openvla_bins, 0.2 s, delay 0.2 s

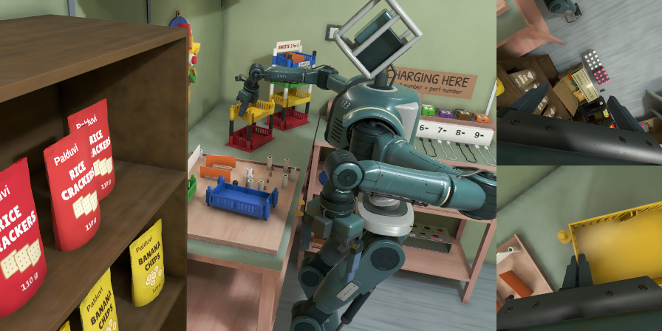R -29 -235 1906, -30 78 54, 53 -34 78, 2. L 162 196 876, -8 90 43, 64 37 -67, 110. Base. Camera 1580, 7 -90 -42

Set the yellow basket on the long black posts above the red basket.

129 128 128 128 128 128 0 128 128 128 128 128 128 255 128 128 128
